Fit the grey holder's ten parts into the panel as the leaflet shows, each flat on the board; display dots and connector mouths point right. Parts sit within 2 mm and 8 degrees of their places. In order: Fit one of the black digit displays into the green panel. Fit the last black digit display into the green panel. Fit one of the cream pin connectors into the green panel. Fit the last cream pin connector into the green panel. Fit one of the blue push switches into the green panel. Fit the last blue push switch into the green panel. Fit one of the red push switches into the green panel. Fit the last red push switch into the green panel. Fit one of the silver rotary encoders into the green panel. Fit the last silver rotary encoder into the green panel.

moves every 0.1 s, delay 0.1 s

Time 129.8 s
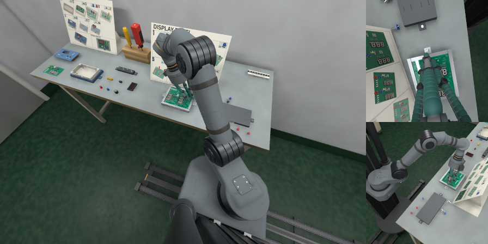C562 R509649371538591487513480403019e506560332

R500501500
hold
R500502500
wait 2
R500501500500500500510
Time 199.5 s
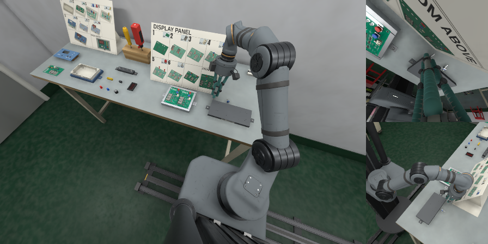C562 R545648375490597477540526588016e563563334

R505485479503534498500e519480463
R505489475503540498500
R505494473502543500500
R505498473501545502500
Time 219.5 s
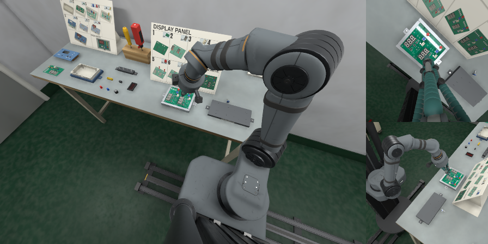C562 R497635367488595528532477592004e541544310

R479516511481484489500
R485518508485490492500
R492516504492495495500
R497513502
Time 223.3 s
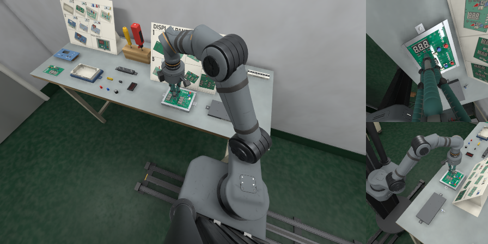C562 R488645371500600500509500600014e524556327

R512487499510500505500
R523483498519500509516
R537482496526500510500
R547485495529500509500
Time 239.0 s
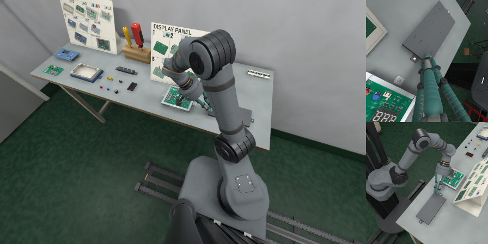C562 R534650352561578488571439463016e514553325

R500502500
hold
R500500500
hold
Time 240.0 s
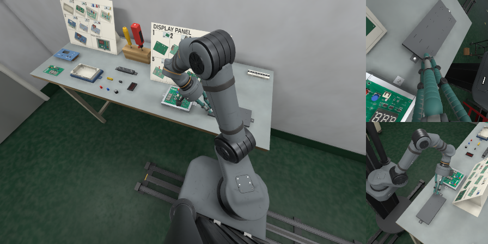C562 R534651352561579488571440464016e515553326

R500503500
hold
R500501500
R500501500
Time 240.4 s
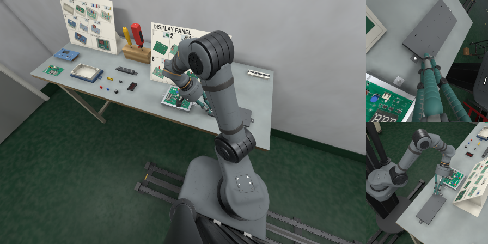C562 R534652352561579488571440463016e514553326

R500502500
hold
R500500500
hold
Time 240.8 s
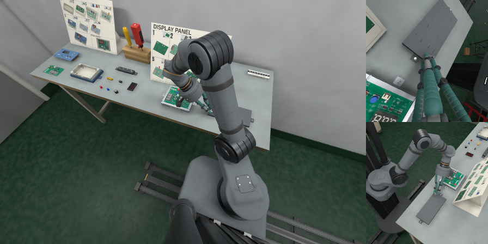C562 R534652352561579488571440464016e514554326

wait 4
R500500500500500500509
hold
R500500501500500500510
R500500501500500500505
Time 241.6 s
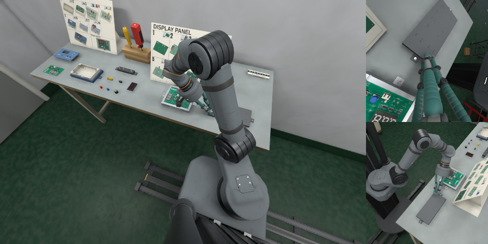C562 R534652352561579488571440464017e514554326

R500500500
hold
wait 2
R499499500
R497497501
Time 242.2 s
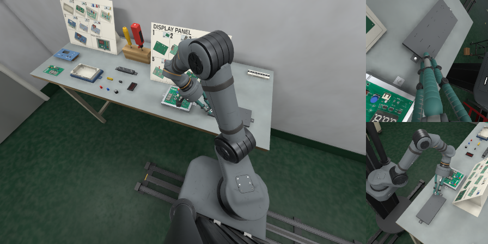C562 R534652352561579488571440464021e514554326

R495493501
R494489501
R494486501
R495484501
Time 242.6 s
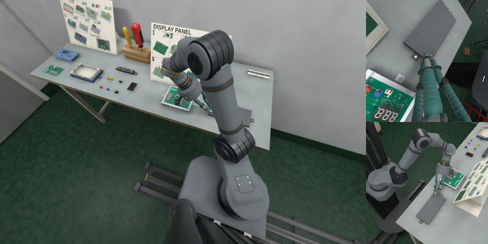C562 R531648352561579488571440464021e514552324

R498487500500499501500
R501491500501498504500
R506488499503492514500
R511482498505486525500
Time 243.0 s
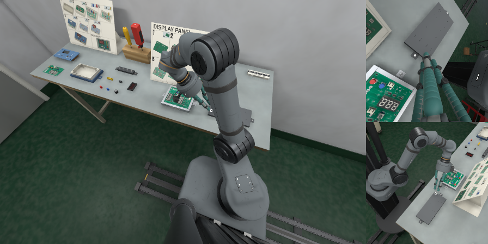C562 R531643352556582491575444465021e521546318

R514481496508483531500
R513485496509482530500
R510493498508486523500
R507499499505491515500
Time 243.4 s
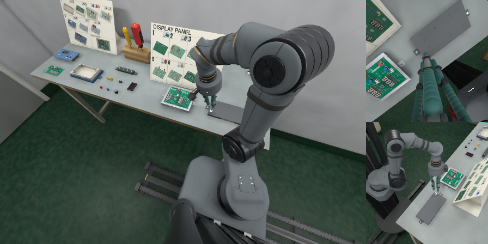C562 R536636351517598512597485483021e550538294

R503503500502495508500
R501505500
R500504500
hold
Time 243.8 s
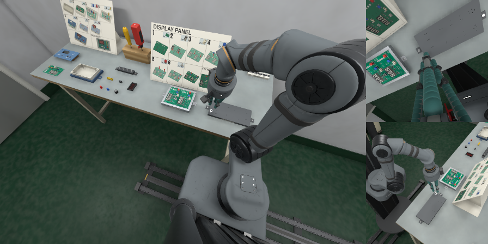C562 R538637351506598516599496490021e554537291

R500501500
hold
hold
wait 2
R499503497
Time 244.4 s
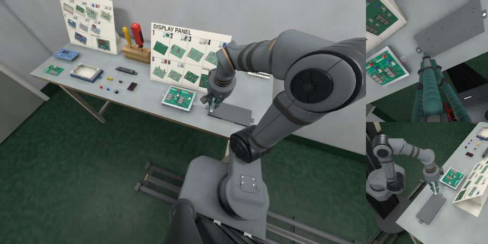C562 R538638351506598516599496489021e554537292

R498507495
R498513495
R498518497
R499518499
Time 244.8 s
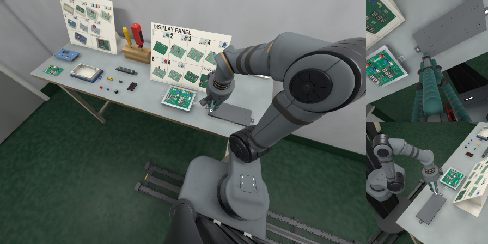C562 R537642349506598516599495489021e553537293

R500514501
R501508501
R501504501501500500500
hold
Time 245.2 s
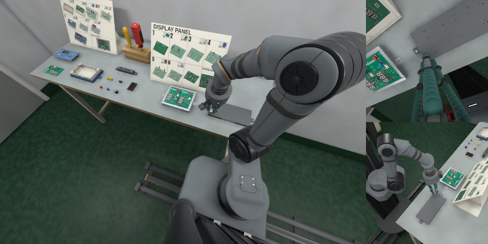C562 R537647349506598516599495489021e551538296

hold
hold
R500500500500500500479
hold
hold
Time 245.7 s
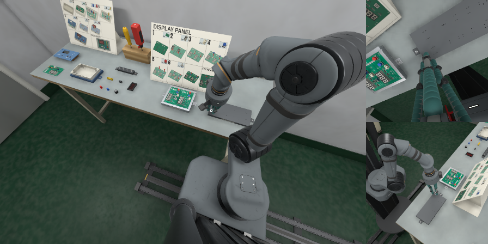C562 R537648350506598517599495489019e551538296

hold
hold
hold
hold
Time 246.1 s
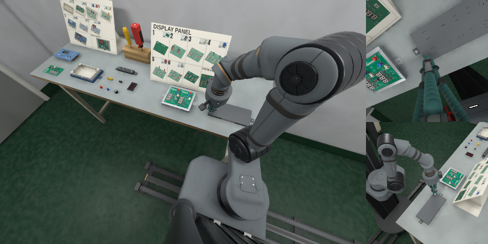C562 R537648350506598517599495489005e551538296

hold
hold
hold
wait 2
R500498500
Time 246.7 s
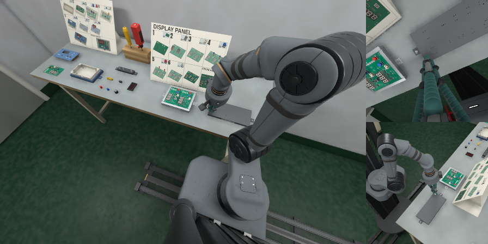C562 R537648350506598517599495489004e551538296

R499496500
R499493500
R499488500500499500500
R496480502501494500500
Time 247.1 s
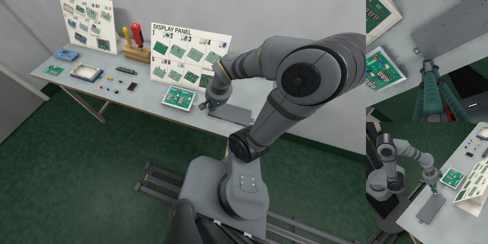C562 R537645349506598517599495490004e553537293

R491475504501487500500
R483475507501475498500
R476479511501464496500
R472485513499457495500
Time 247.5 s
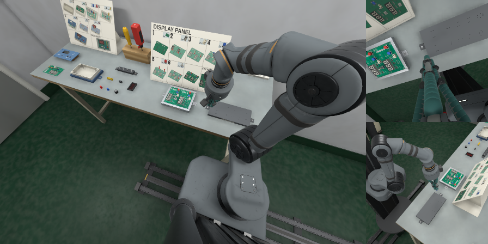C562 R531635352503598520598493517004e554537291

R470491515498455494500
R469498515497454494500
R468503515497454494500
R469508515494455495500
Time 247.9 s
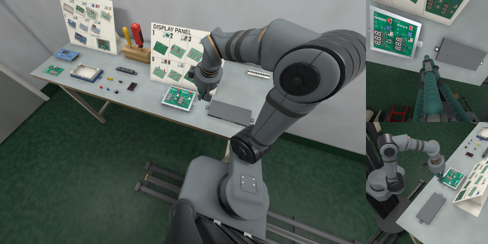C562 R518632358499599516564488576004e548539302

R472513515491458496500
R477519513491468497500
R484522509493480498500
R491519504497490499500
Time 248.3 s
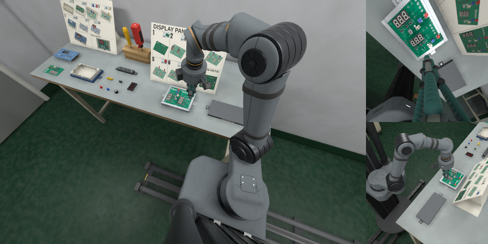C562 R507638364500600502514498599004e536545317

R496514502
R499509500
R500505500
hold
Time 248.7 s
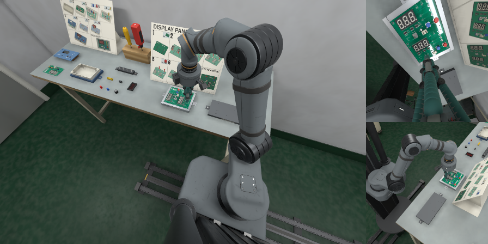C562 R505644365500600501509499600004e535547319

hold
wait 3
R500501500
R500503500
R500505500
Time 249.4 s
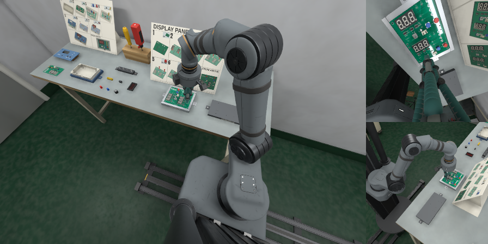C562 R505644365500600501509499600004e535547319

R500505500
R500504500
R500503500
R500502500
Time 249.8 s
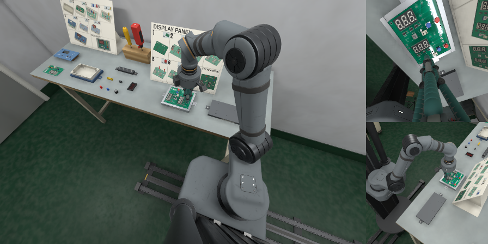C562 R505646365500600501509499600004e534547320

hold
R500501500499500500500
hold
hold
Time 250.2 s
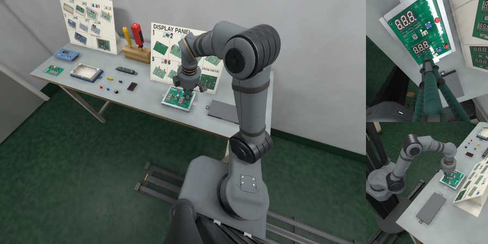C562 R505647365500600500509500600004e534548320

hold
hold
hold
R500501500
hold
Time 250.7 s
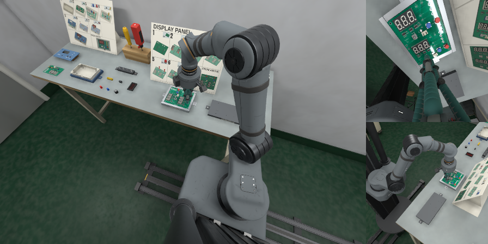C562 R505647365500600500509500600004e534548321

R500501500
R500501500
R500501500500500500510
R500501500500500500508
hold
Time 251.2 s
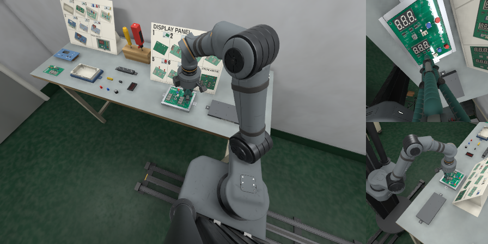C562 R505648365500600500509500600010e534548321

hold
hold
hold
R500498500
R500497500
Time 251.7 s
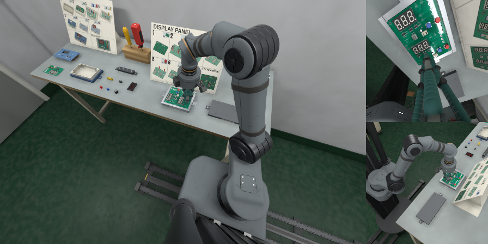C562 R505647365500600500509500600014e534548321

R500494500
R500492500
R499489500503500501500
R496484501507500503500
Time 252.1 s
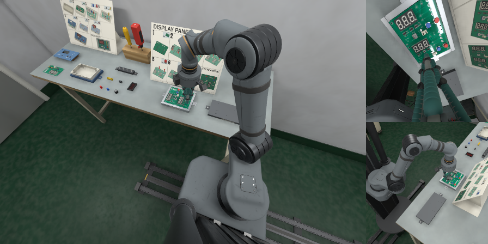C562 R505644365499600502509498600014e535546318

R490467500519500508500
R486453500530500513536
R487458498528500513500
R488474499520500510500
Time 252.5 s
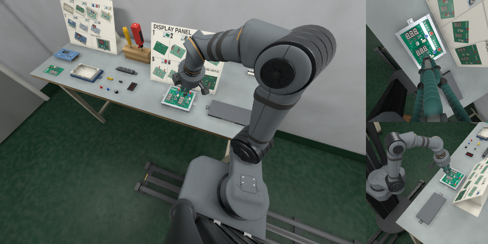C562 R500628366485592537512465593021e548538299

R491492502511500505500
R495501500504500502500
R499503500
hold
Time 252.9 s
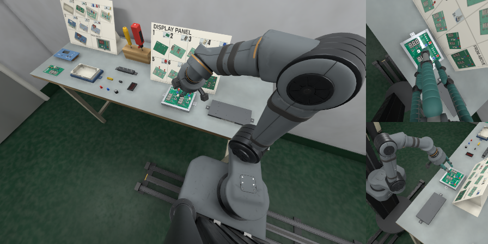C562 R498626365480586546514456589050e551538294

hold
hold
hold
R500501500
hold
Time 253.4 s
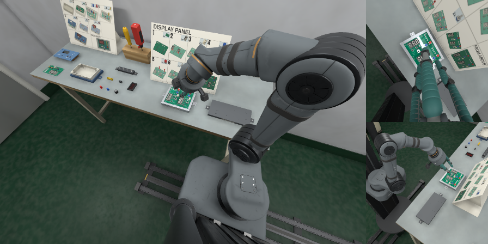C562 R498626365480586546514456589050e551538294

R500500500
hold
hold
hold
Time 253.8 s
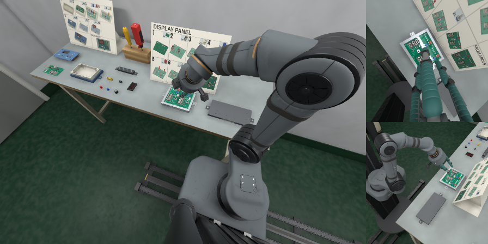C562 R498626365480587546514456589050e551538294

hold
hold
hold
hold
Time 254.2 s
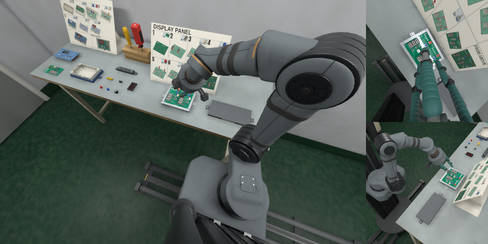C562 R498626365480587546514456589050e551538294

done
